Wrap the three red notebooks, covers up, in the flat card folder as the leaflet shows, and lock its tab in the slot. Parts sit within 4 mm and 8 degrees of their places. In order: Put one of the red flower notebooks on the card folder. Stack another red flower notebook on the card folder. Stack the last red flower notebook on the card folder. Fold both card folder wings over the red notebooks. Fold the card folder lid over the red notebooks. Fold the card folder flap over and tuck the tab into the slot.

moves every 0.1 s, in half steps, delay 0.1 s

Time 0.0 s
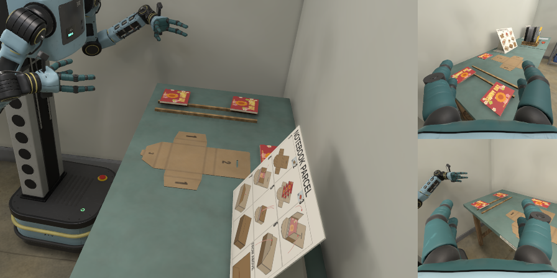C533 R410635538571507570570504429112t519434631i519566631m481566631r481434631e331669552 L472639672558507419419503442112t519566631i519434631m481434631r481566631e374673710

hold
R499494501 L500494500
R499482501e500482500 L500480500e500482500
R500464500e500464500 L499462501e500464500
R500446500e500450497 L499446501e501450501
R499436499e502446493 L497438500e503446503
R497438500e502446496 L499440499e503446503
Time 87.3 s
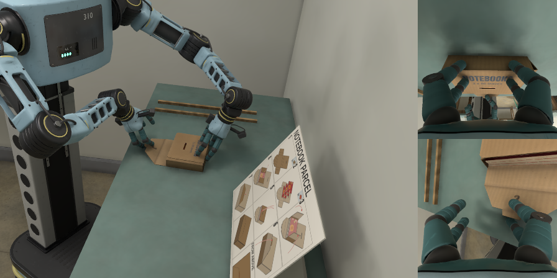C533 R462691548542579545508546412071t518456631i519544631m481543631r481456631e413636452 L514690532461592505486500401070t519543631i519457631m481457630r481544631e497625594

R509502498503500524500 Lm500499501r500499500
R510502499505500533500m500502500
R511502498506500537500
R511504498506500537500 Lm500498500
R513504499506498537500
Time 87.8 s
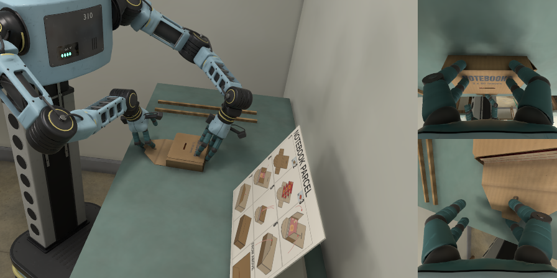C533 R464691548528584547500549413070t518456631i519543631m481543631r481456631e417632453 L514690532461592505486500401071t519544631i519457631m481457631r481544631e497625594

R513506499506498537500m500502500
R513506499506498537500
R510504499504500526500i500503500
Li500499500r500500501
Ri500504500
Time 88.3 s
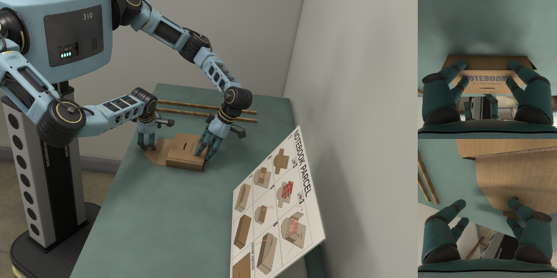C533 R466692548505587550486550414069t518456631i519542631m481545631r481456631e422630457 L514690532461592505486500401071t519544631i519457631m481457631r481544631e497625594

hold
R500502500501498499500i500505500m500499500
hold
Lm500500501
Ri500505500m500498500 Lm500500501
R503502497502500506500 Lm500501500
R509502498503500519500i500506500 Lm500500499r500499500
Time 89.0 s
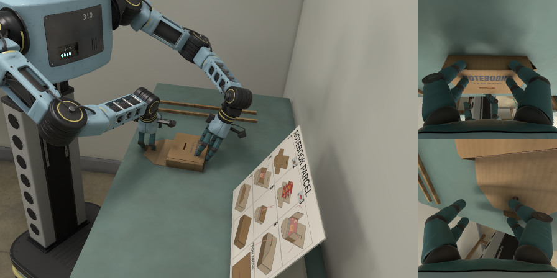C533 R466692548504586550486550415070t518456631i519542631m481545631r481456631e422630458 L514690532461592505486500401071t519544631i519456631m481456631r481544632e497625594

R516502497504498526500i500506501 Lr500499499
R519502497504498523500i500507501m500498500
R519502497
R519502497501500501500i500508500 Lm500500501
R514502498499500487500i500509500
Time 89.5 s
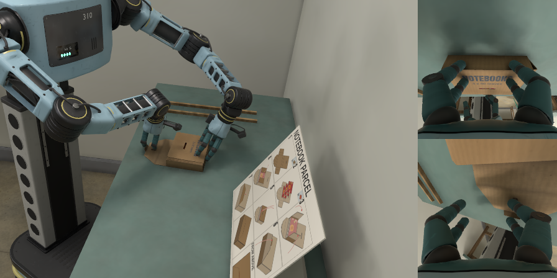C533 R468691547491585552479549416069t518456631i519541631m481544631r481456631e424629462 L514690532461592505486500401072t519544631i519456631m481456630r481544631e497625594

R509504498498498470500 Li500501500
R499504499495498459500
R494504500494498451500m500499501 Lr500500501
R492502499495500459500
hold
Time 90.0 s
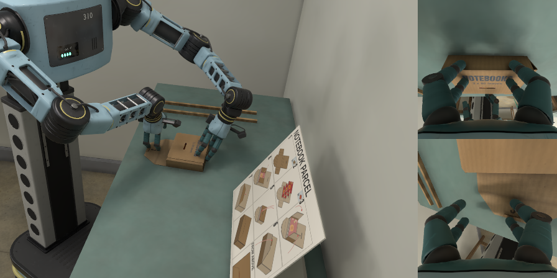C533 R470691547507587549488550414074t518456631i519547632m481542631r481456631e423628458 L514690532461592506486500401072t519544631i519456631m481456631r481543631e497625594

R496494501i500501499m500502500
R500482500503500503500i500496500
R503468500504498510500i500495500m500503500 Lr500501500
R504458499502498514500i500495500
R496458501502500514500m500503500
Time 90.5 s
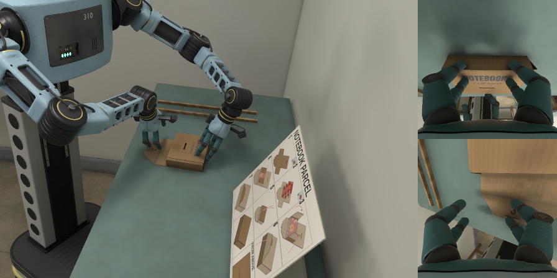C533 R470689547514586549492550414074t518456631i519547631m481542631r481456631e423627456 L514690532461592505486500401071t519544631i519456631m481456631r481543631e497625594

R483462502502500511500m500501500
R461472505502500509500
R440486508
R429500510 Lm500500499
R429512510
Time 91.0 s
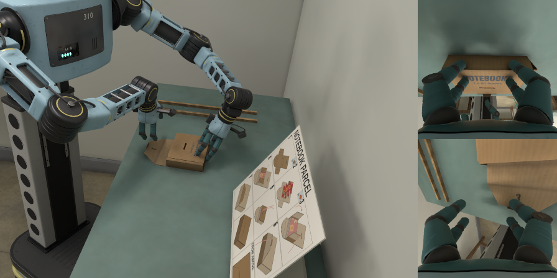C533 R465682548508586550488550414072t518456631i519544631m481544632r481456631e423625454 L514690532461592505486500401071t519544631i519456631m481456631r481543631e497625594

R444516507 Lr500501499
hold
hold
R494502500 Li500499500m500500501r500501500
hold
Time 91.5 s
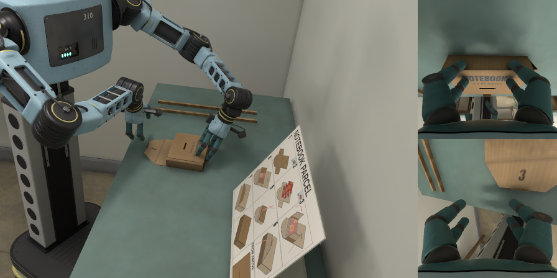C533 R456684549507586550488550414072t518456631i519544631m481544632r481456631e420627452 L514690532461592505486500401071t519544631i519457631m481457630r481544630e497625594

hold
Lr500500501
Lm500500501
R497510500
R497530500 Lr500499500
R500542500
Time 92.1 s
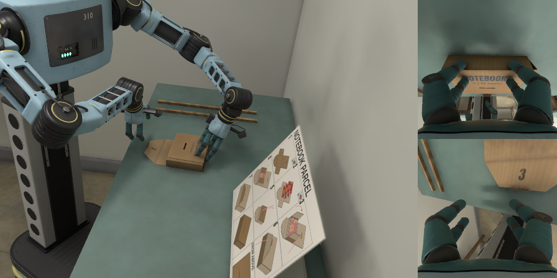C533 R455685549507586550488550414072t518456631i519544631m481544632r481456631e420627452 L514690532461592505486500401072t519544631i519456631m481456631r481544631e497625594

R503542500 Lm500499500
R507532499
R511518498
R511506498 Lr500499500
R509502498 Lm500500499
